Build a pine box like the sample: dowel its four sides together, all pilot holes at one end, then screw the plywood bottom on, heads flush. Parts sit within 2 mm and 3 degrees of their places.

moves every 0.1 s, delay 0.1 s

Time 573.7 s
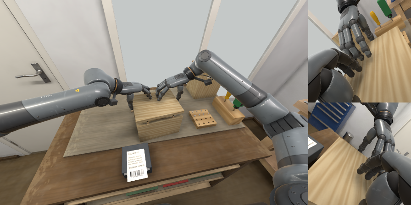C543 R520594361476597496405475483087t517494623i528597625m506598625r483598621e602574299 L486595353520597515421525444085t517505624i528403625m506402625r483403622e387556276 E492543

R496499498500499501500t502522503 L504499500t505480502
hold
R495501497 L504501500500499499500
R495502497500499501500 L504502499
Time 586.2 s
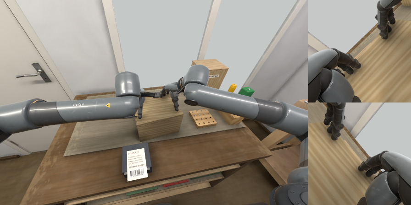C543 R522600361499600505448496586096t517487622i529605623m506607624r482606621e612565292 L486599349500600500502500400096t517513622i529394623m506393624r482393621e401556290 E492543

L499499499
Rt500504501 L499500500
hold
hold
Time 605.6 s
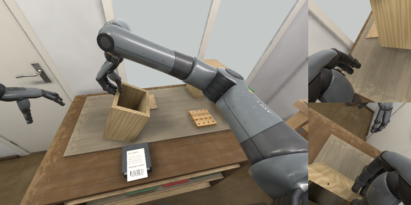C543 R460575350523597502403523504016t514526623i524556624m506559623r486558621e552550322 L389589333500600501450501414096t517513622i529394623m506393625r482393621e379528225 E492543

R488512501498499503500t503485500i502525499m500520501r499512500
R487509499499498503500t501495500i501508500m500508500r499511500
R487510499499499503500t500503501i500498501m500498501r499508500
R487511499499499503500t499507500i499494501r499506500
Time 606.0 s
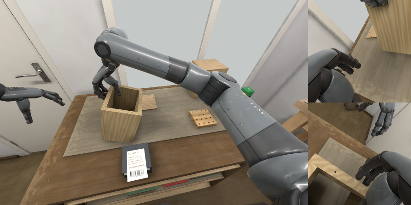C543 R454580350519598502402519502052t517512623i527581624m506579624r485577621e549553321 L389589332500600501450501414096t517513622i529394623m506393625r482393621e379528225 E492543

R488512500499499503500m500496500r500502500
R489512500499499503500i500497500m500496500r500498500
R489513500499499503500i500497500m500495499r500496500
R490513500500499502500i500497500e495503499
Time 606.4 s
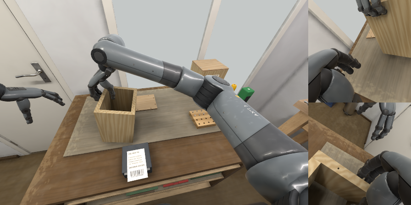C543 R448584349514599501401514500043t516518623i526577625m506578625r485579621e546556321 L389589332500600501450501414096t517513622i529394623m506393625r482393621e379528224 E492543

R491513500500499502500i500497500r500497500
R493511500499499503500i500497500m500496500
R493511500499499503500m500496500r500498500
R493509500499499503500i500497500m500496500r500498500
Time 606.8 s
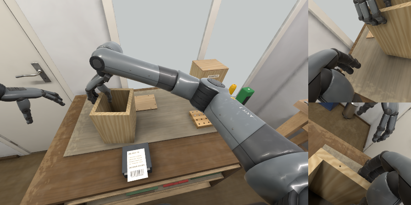C543 R443589349510600500401510499041t517518623i526575625m506576625r485576621e544557320 L389589332500600501450501414096t517513622i529394623m506393625r482393621e379528224 E492543

R493508499
R494506499i500499500
R495505500i500502500m500502500r500501500
R496501500r500501500
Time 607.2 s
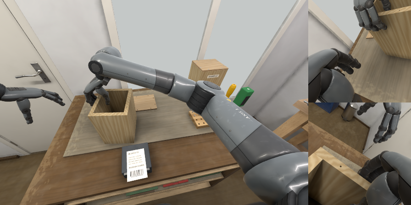C543 R440592349508600500400508498038t517518623i526573625m506572625r485574621e541559320 L389589332500600501450501414096t517513622i529394623m506393625r482393621e379528225 E492543

R497492500m500503500 L499500499
R499481500 L500500499
R501474500
R506473499
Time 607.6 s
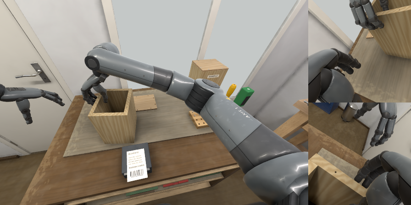C543 R439587349508600500400508498041t517518623i526575625m506575625r485575621e540558320 L389589332500600501450501414096t517513622i529394623m506393625r482393621e379528224 E492543

R514480499500499501500
R525490499 L501500501
R538497498500500502500
R546500497499499502500e546509502
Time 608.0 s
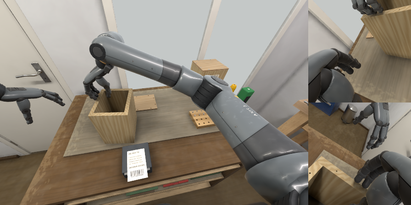C543 R446579349507600500400507497041t517518623i526575625m506575625r485575621e545556321 L389589332501600501450501414096t517513622i529394623m506393625r482393621e379528224 E492543

R549501496499499502500
R545501496499499502500
R536501496
R526501497499499501500
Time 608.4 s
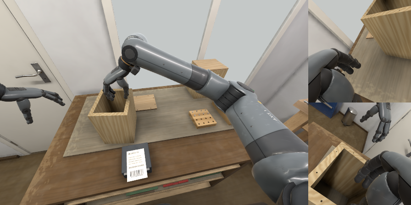C543 R465580347503600500400503496041t517518623i526575625m506575625r485575621e564560320 L389589332500600501450501414096t517513622i529394623m506393625r482393621e378528225 E492543

R514501499
hold
R500500500
hold
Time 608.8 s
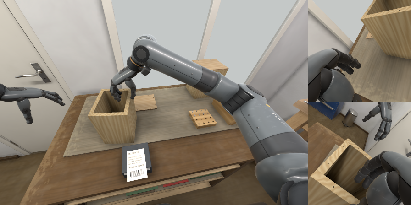C543 R471580347502600499400502495041t517518623i526575625m506575625r485575621e571562319 L389589332500600501450501414096t517513622i529394623m506393625r482393621e379528224 E492543

hold
R501501500
R504508498501501501500
R507517497502502502500
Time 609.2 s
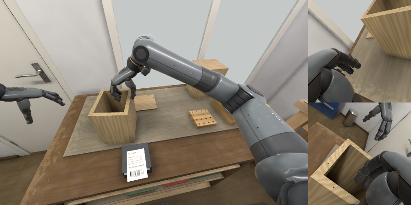C543 R471580346502600499400502495041t517518623i526575625m506575625r485575621e571562319 L389589332500600501450501414096t517513622i529394623m506393625r482393621e379528225 E492543

R506521498
R503522500
R501519500
R500515499
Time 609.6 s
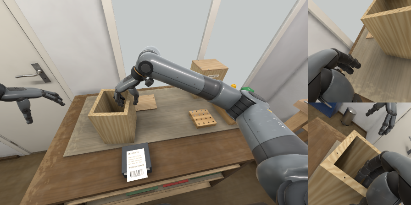C543 R473589346501600501400501497041t517518623i526575625m506575625r485575621e575567317 L389589332500600501450501414096t517513622i529394623m506393625r482393621e378528225 E492543

R500508499
hold
hold
hold
Rt500503500i500497500m500497500r500497500
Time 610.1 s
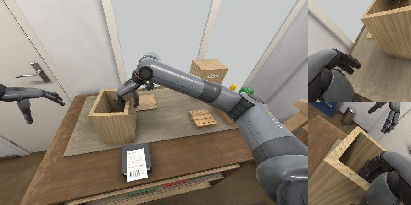C543 R473592346501600501400501497041t517518623i526575625m506575625r485575621e576569316 L389589332500600501450501414096t517513622i529394623m506393625r482393621e379528225 E492543

Rt500505500i500495500m500495500r500495500
R500500500m500495500
Rt500504500i500495500m500495500r500495500
Rt500503500i500495500m500495500r500495500
Rt500503500i500495500m500495500
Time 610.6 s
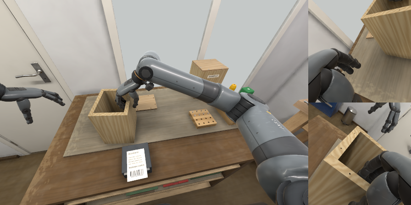C543 R473592346501600501400501497031t517523623i526570625m506570625r485570621e576569316 L389589332500600501450501414096t517513622i529394623m506393625r482393621e379528224 E492543

Rt500503500i500495500m500495500r500495500
Rt500503500i500495500m500495500r500495500
Rt500504500i499495500m500495500
Rt500504500i499495500m500495500r500495500
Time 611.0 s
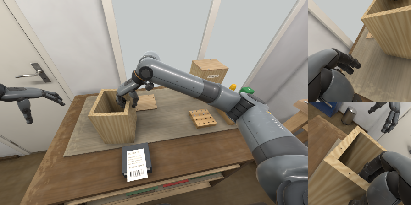C543 R473592346501600501400501497021t517526623i525564625m506564625r486564621e576569316 L389589332500600501450501414096t517513622i529394623m506393625r482393621e379528224 E492543

Rt500504500i499494500m500495500r500495500
Rt500504501i500499500m500499500r500495500
Rt500501500r500500499
Rt502517495i499489496m500494497r500497499
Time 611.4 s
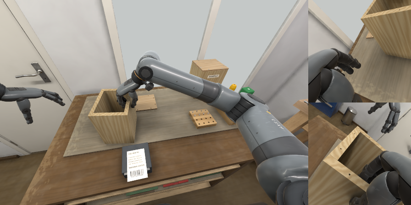C543 R473592346501600501400501497014t517529624i525560625m506560625r486559621e576569316 L389589332500600501450501414096t517513622i529394623m506393625r482393621e379528225 E492543

Rt504534485i498478491m500488495r500495498
Rt507544474i498471485m500484492r500494498
Rt507543475r501493497
Rt507544475i498471486m500484493
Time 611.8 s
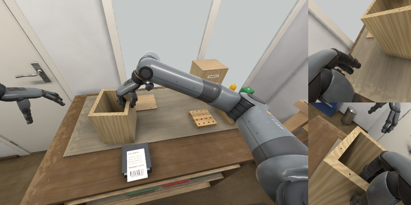C543 R473593346501600501400501497010t516532623i524558625m506559625r486559621e576569316 L389589332500600501450501414096t517513622i529394623m506393625r482393621e379528224 E492543

Rt507543475i498471485m500484492
hold
hold
hold
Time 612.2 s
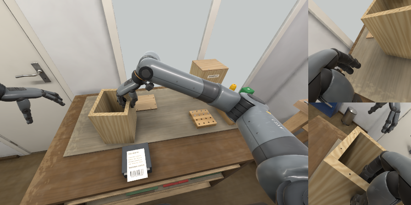C543 R473592346500600501400501497009t516533623i524558625m506559625r486559621e576569316 L389589332500600501450501414096t517513622i529394623m506393625r482393621e379528225 E492543

hold
hold
hold
R500498500
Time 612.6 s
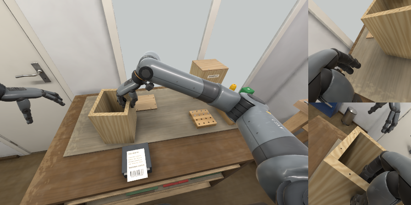C543 R473592346500600501400500497009t516533623i524558625m506559625r486559621e576569316 L389589332500600501450501414096t517513622i529394623m506393625r482393621e379528225 E492543

R501497500500502500500
R503496497500507500500
R506495493500513500500
R507495491500516500500
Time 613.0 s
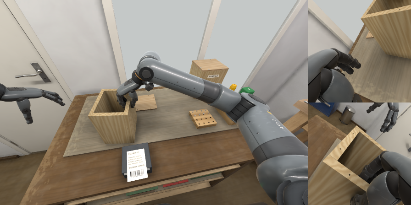C543 R473592345501600500400501501009t516532623i524558625m506559625r486559621e577569316 L389589332500600501450501414096t517513622i529394623m506393625r482393621e379528224 E492543

R507496491501516500500
R505497492501516500500
R504495492500517500500
R504496492500517500500
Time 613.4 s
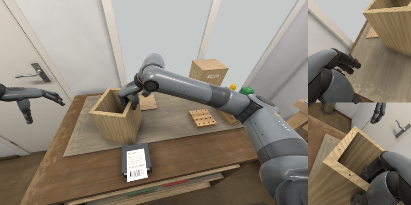C543 R476592342501600501403500524009t515532623i524558625m506559625r486560621e582569314 L389589332500600501450501414096t517513622i529394623m506393625r482393621e379528224 E492543

R504497492501517500500
R504497492501517500500e503498499
R503497493500516500500t509544475e502497500
R503497494500516500500e501499500
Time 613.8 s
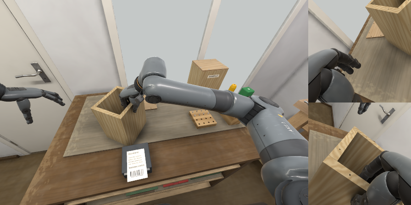C543 R477591338501600501412500547009t515533623i524558625m506559625r486560621e584569313 L389589332500600501450501414096t517513622i529394623m506393625r482393621e379528224 E492543

R502498494500516500500e498500501
R504498494501516500500e498500501
R506498496501517500500
R510498497500517500500
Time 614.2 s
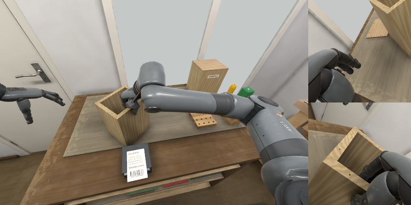C543 R479591336501600501425500566009t516533623i524558625m506559625r486560621e584569313 L389589332500600501450501414096t517513622i529394623m506393625r482393621e379528224 E492543

R512497498500516500500
R513497499501516500500
R513498500501516500500
R513498500500516500500
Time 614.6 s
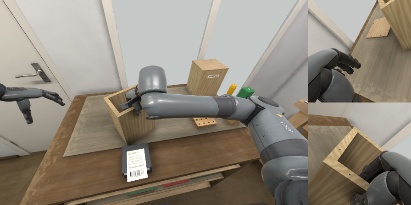C543 R483591335500600501444500583009t516533623i524558625m506559625r486560621e585569313 L389589332500600501450501414096t517513622i529394623m506393625r482393621e379528224 E492543

R512498501500516500500
R512497501501516500500
R512498501501516500500t510544474
R512498502500516499500
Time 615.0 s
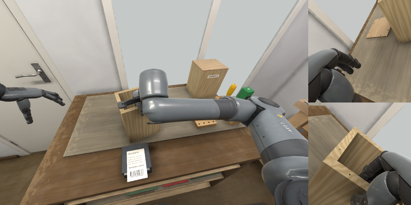C543 R488591336500600501465499594009t516533623i524558625m506559625r486560621e585570312 L389589332500600501450501414096t517513622i529394623m506393625r482393621e379528224 E492543

R511498502500515499500
R506499501500510500500
R502501500
hold
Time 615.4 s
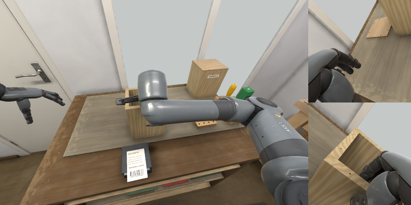C543 R492591337500600501484499599009t517533623i524558625m506559625r486559621e584570313 L389589332500600501450501414096t517513622i529394623m506393625r482393621e379528224 E492543

hold
R500500501
hold
hold
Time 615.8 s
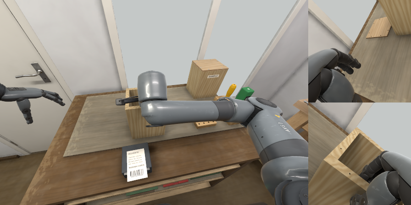C543 R492591337500600501484499599009t517532623i524558625m506558625r486559620e584570313 L389589332500600501450501414096t517513622i529394623m506393625r482393621e379528225 E492543

hold
hold
hold
hold
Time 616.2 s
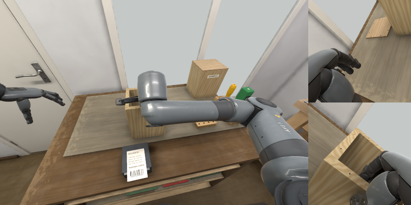C543 R492592337500600501484499599009t517532623i524558625m506558625r486559620e584570313 L389589333500600501450501414096t517513622i529394623m506393625r482393621e379528225 E492543

R501502500
R501503500
R501504500
hold
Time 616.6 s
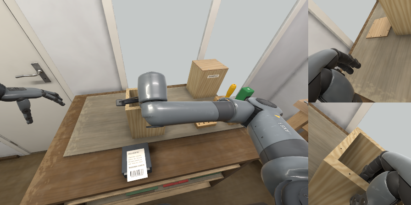C543 R492592337500600501484499599009t517532623i524558625m506558625r486559620e584571313 L389589333500600501450501414096t517513622i529394623m506393625r482393621e379528225 E492543

R500502501
R500502501500500499500
Re501496501
hold
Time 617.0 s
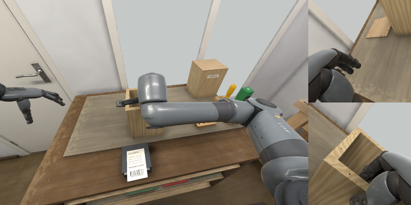C543 R492592337500600501484499599009t517532623i524558625m506558625r486558620e584571313 L389589333500600501450501414096t517513622i529394623m506393625r482393621e379528225 E492543

hold
hold
Rt508543475i498473486m500486493r500495498
Rt503523492i499486495m500493497r500498499
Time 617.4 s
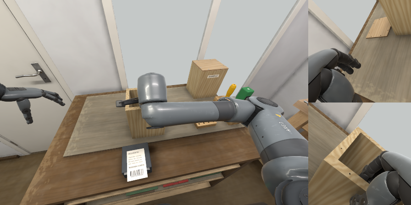C543 R492592337500600501484499599009t517532623i524558625m506558625r486558620e585570313 L389589333500600501450501414096t517513622i529394623m506393625r482393621e379528225 E492543

Rt500499500i500500501m500499500r500501500
Ri500501500m500501500
R500502500t500499500i500502500m500502500r500502500
R500500500t500499499i500502499m500503499r500503500
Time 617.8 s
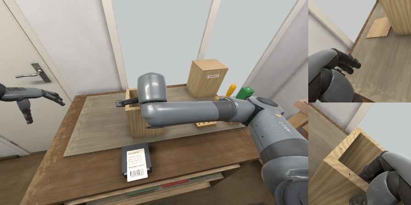C543 R492593337501600501484499599014t517529624i525559626m506559625r486559620e585570313 L389589333500600501450501414096t517513622i529394623m506393625r482393621e379528225 E492543

R500497500t500498500i500503500m500504500r500504500
R500490500t500493500i501509500m500508500r499509500
R500482499t500488500i501514500m500513500r499512501
R500473499t500491500m500511500r499511501e497485505
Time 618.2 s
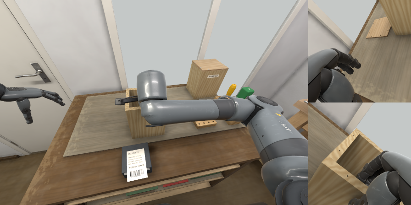C543 R492590337501600501484499599024t517525623i525565625m506565625r486566620e584569313 L389589332500600501450501414096t517513622i529394623m506393625r482393621e379528224 E492543

R501469500t500495500e500473505
R506473503m500503500e507475501
R512481506
R524488512
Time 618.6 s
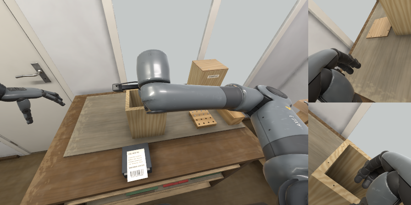C543 R494579337501600501484499599041t517518623i526575625m506575625r485575621e584561315 L389589333500600501450501414096t517513622i529394623m506393625r482393621e379528225 E492543

R535492519t500501500
R542494523
R541494521
R526496513
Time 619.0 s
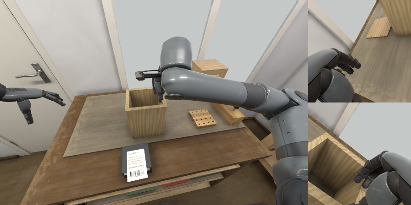C543 R509575345501600501484499599040t517518623i526575625m506575625r485575621e596559308 L389589332500600501450501414096t517513622i529394623m506393625r482393621e378528224 E492543

R509498504500500500500
hold
hold
hold
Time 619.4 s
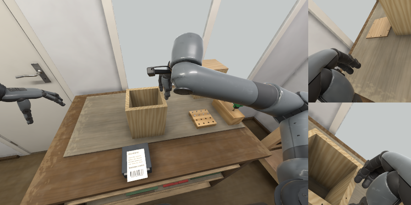C543 R513574348500600501484499599040t517519623i526575625m506575625r485575621e601559304 L389589332500600501450501414096t517513622i529394623m506393625r482393621e379528225 E492543

hold
Lm500501500
Lm500515500r501508501
Lm500547486r503537497
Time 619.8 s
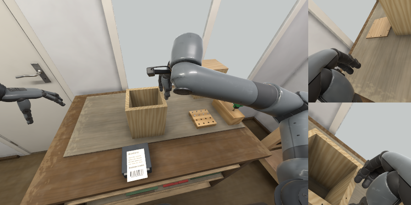C543 R513574348500600501484499599040t517519623i526575625m506575625r485575621e601559304 L389589332500600501450501414096t517513622i529394623m506393625r482393621e378528225 E492543

Lm500556466r505563472
Lm500544454r504556453
Lm500519464r502529451
Lm500506482
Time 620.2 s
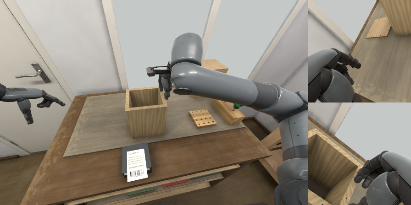C543 R513574348500600501484499599040t517519623i526575625m506575625r485575621e601559304 L389589332500600501450501414072t517513622i529394623m506453586r487459587e379528225 E492543

Lr500500490
Lm500501498r500500496
Rt500499500i500502500m500499500 Lm500500499r500500498
Rt500492501i501509501m500491497r500495498
Rt500481501i502520501m500478480r501480487
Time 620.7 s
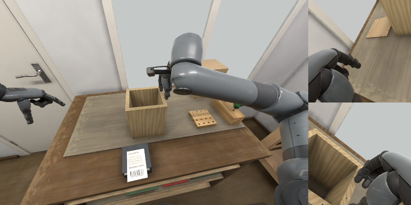C543 R513574348500600501484499599041t517518623i526576625m506575625r485575621e601559304 L389589332500600501450501414071t517513622i529394623m506456575r487460567e379528225 E492543

Rt500474499i502525499m500471461r502469468
Rt500476497i502521497m500479456r502472454
Rm500492472r500486461
Rr500496477
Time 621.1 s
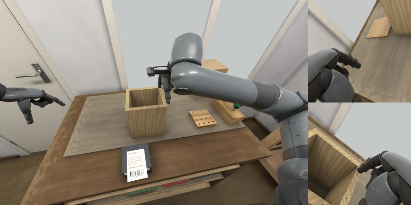C543 R513574348500600501484499599066t517491623i529602624m506544582r487541582e601559304 L389589332500600501450501414071t517513622i529394623m506456575r487460567e379528225 E492543

Rm500500496r500500492
Rr500500497
hold
R500500502500499500500t500507502i499495502 L501500500t500499501i500505502
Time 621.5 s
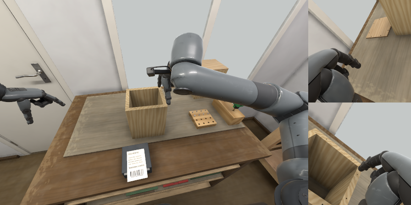C543 R513574348500600501484499599071t516487622i529605623m506544575r487540567e601559304 L389589332500600501450501414071t517513622i529394623m506456575r487460567e379528225 E492543

R497500517501493501500t500514502i499487502 L512506511501501499500t500493502i499513502
R493500536503485502500t500517499i498484499 L525515524502503499500t499489501i498517499
R491501549503484503500t500514495 L533520533502504498500t500487501
R490502554503486503500t500512488i499491491e488502509 L535521535502503498500t500487496i499510491
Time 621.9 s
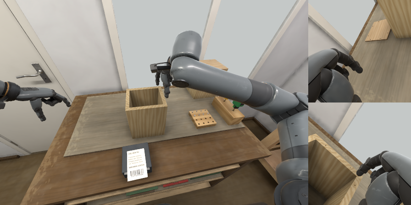C543 R511574358499600503471497595048t517502623i528590624m506544575r487540567e601560305 L396593339502600502447503415055t517504624i528410624m506456575r487460567e377532230 E492543

R490501554503486503500t500512486i499489485 L534520534503503498500t500488491i499511486
R490499552504483503500t500511489i499489487 L534519532503504498500t500487485i499511488
R491499549505479503500t500509495i499490493 L534519532503504498500t500489487i499510492
R492501546505477504500t501504499i500496500r500500499 L534520532503503498500t500490492i500503498
